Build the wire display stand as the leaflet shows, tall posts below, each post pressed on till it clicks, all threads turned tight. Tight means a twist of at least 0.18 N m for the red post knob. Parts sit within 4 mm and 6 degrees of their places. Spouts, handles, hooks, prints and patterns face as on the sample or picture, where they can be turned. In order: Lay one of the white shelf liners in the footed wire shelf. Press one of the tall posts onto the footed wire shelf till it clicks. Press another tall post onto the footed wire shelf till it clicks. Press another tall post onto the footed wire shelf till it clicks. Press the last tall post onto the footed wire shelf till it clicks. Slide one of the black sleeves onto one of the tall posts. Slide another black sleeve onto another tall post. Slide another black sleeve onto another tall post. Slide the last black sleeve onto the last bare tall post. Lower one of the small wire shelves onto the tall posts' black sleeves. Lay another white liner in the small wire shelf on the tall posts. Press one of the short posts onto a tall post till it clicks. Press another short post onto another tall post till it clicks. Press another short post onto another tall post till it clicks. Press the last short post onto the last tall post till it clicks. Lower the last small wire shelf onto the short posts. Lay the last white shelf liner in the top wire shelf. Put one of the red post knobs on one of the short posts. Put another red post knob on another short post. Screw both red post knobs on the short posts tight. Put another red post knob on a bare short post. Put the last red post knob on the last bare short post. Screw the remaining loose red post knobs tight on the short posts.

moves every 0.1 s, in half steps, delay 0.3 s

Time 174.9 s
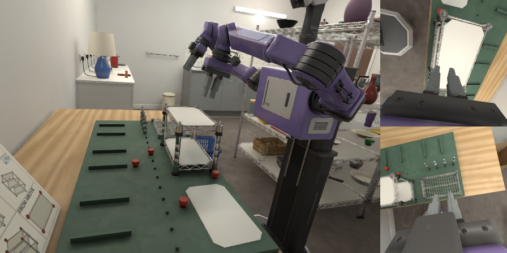C518 R497522541454587485472501596021e558513615 L520537457480598494406479473020e577500392

R481514489 L511486471
R462536478500500503500 L522478437
R445556466 L531474407e561506438
R433574460499500504500 L540474384e576514427
R426584455498500506500 L545474370e586522423
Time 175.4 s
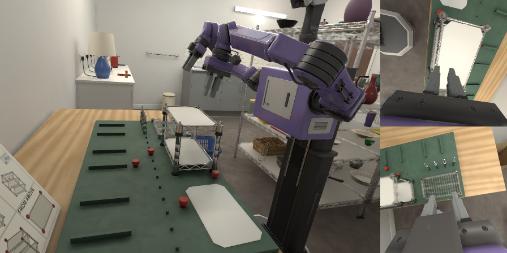C518 R496523541454587485472501596041e557513614 L520536456480598494406479473020e578499391

R422590455497500508500 L546476366e590524429
R422592455497500508500 L547476364
R421594456499500509500 L548478365
R422596455499500509500e454520465 L550478364
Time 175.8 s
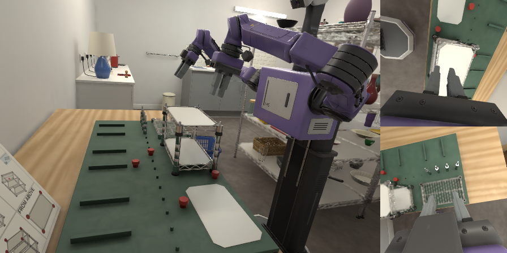C518 R486533535452587485472501596041e552513611 L526532439480598494406479473020e589501380

R421598456499500509500e453522462 L549480361
R422598457497500508500 L549480361
R427594461498500506500 L548480363
R435588464498500506500 L548480363
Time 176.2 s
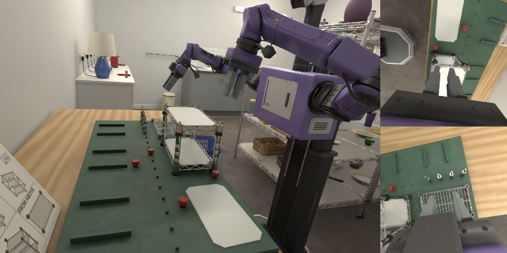C518 R473548528449585485472500596041e546514606 L534528417479598494406478473020e605505370

R449572471 L547482367e568534484
R464552482 L545482373
R480530491 L535486398
L526488425
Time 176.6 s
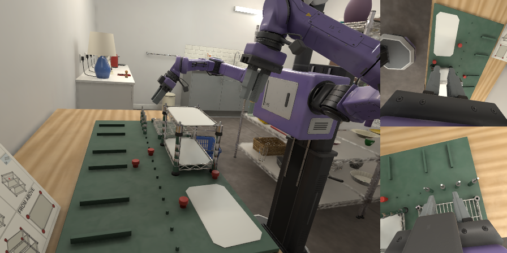C518 R461564521446583484472500596041e538517599 L542525395479598494406479473020e620510365

R497504500499500502500 L516492457
hold
R500500500
hold
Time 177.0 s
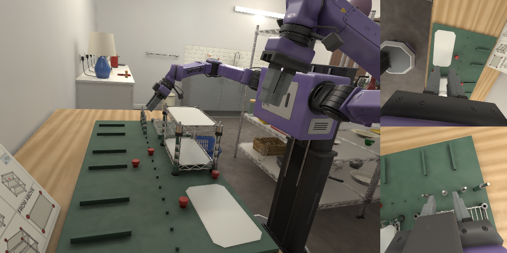C518 R456571519445582484472500596041e535519596 L548523377480598494406479473020e628514364

hold
R496508499
R491520499
R483542496
R476560493
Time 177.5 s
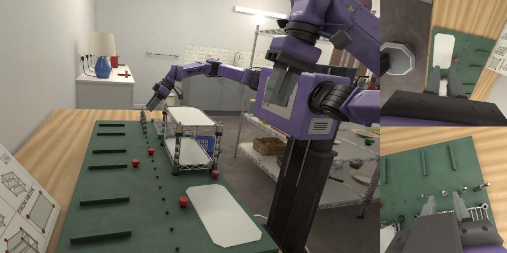C518 R456571519445582484472500596041e535519596 L549522374480598494406479473020e629515364

R470572491e482530477
R469574493
R473566493
R479550495
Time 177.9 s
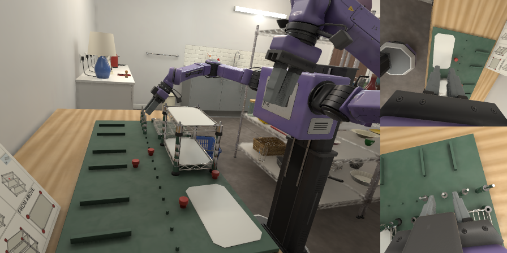C518 R454576518445582484472500596041e534520594 L549522374480598494406479473020e629514364

R485536497
R490526498
R494516498
R497508498
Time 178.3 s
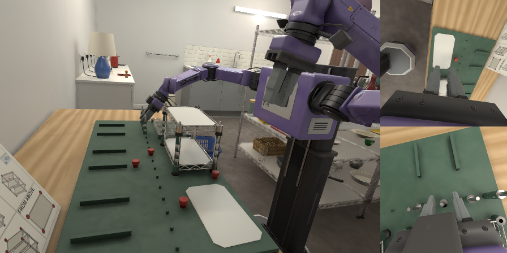C518 R449587517445582484472500596041e531525590 L549522374480598494406479473020e629514364

hold
hold
hold
R500500500500500500460
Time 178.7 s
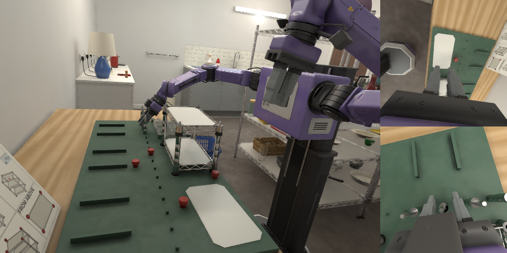C518 R448591517445582484472500596041e530526588 L549522374480598494406479473020e629514364

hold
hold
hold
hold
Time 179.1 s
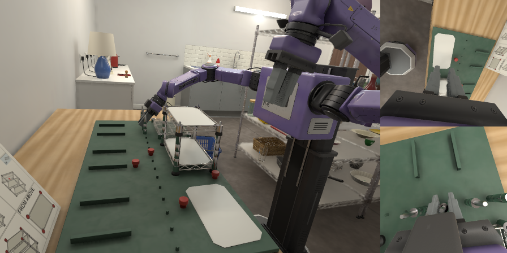C518 R448591516445582484472500596016e530526588 L549522374480598494406479473020e629514364

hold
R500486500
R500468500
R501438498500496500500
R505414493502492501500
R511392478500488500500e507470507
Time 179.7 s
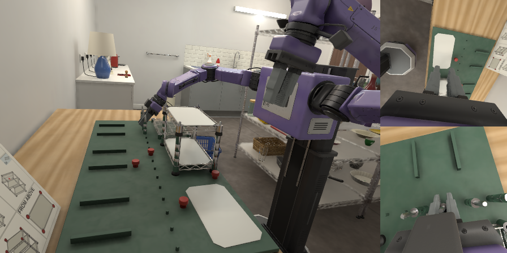C518 R448590516445582484472500596016e530526588 L549522374480598494406479473020e629514364

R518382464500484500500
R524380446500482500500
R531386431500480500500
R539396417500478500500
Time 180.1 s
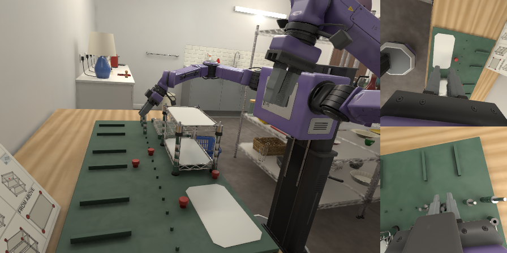C518 R448576515446582481468500595016e531522590 L549522374480598494406479473020e629514364

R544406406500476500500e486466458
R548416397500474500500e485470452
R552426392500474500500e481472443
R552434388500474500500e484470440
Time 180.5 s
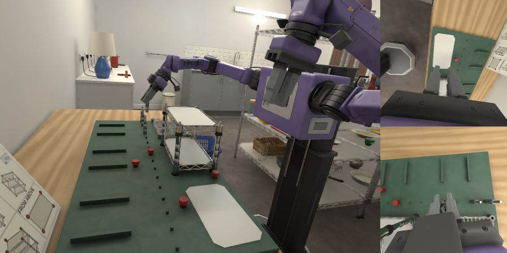C518 R454558503448582475457500590015e530515587 L549522374480598494406479473020e629514364

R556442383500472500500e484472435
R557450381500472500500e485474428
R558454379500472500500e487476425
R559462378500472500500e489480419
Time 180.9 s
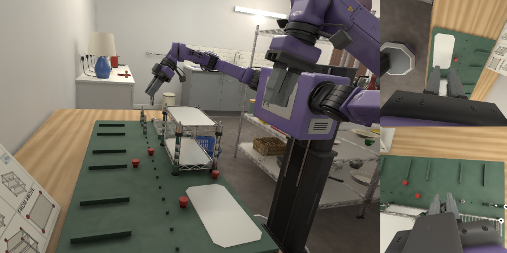C518 R462545486452582468444500583015e528510578 L549522374480598494406479473020e629515364

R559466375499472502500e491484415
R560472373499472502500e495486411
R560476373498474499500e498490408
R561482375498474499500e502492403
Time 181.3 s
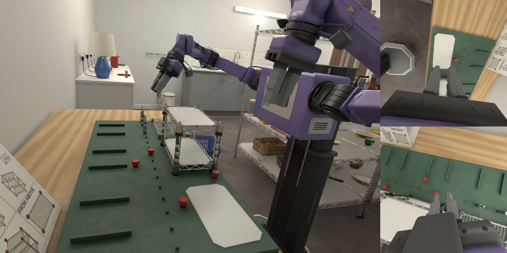C518 R471538466458582461432500573015e525506566 L549522374480598494406479473020e629514364

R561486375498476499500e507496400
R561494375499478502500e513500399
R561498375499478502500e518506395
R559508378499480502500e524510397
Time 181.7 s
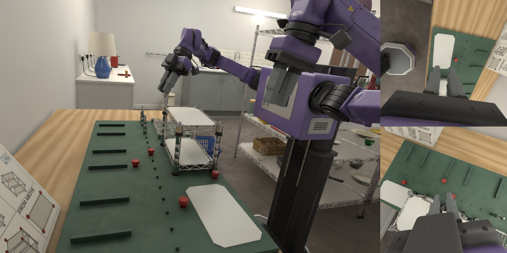C518 R481534445465582455422500562016e525504551 L549522374480598494406479473020e629514364

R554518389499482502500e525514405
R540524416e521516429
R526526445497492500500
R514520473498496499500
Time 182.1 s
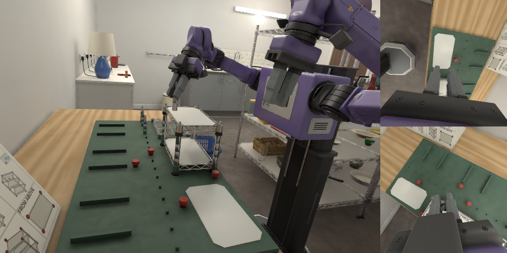C518 R491535425470582452415500552016e528504534 L549522374480598494406479473020e629514364

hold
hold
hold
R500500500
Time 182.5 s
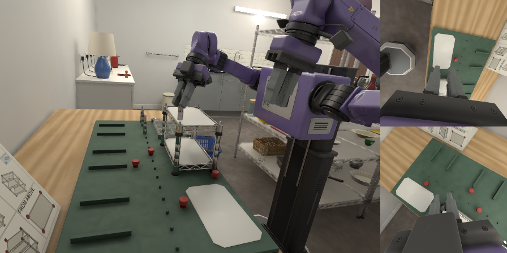C518 R495538415472582450412500548016e530507524 L549522374480598494406479473020e629514364

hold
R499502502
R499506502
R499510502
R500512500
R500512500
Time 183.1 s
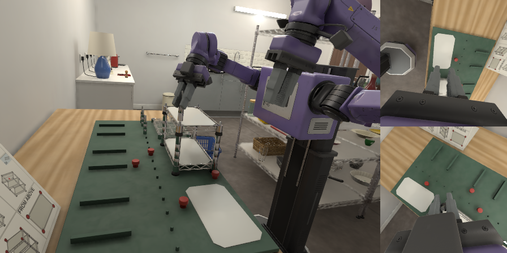C518 R495539415473582450412500548016e530507524 L549522374480598494406479473020e629514364

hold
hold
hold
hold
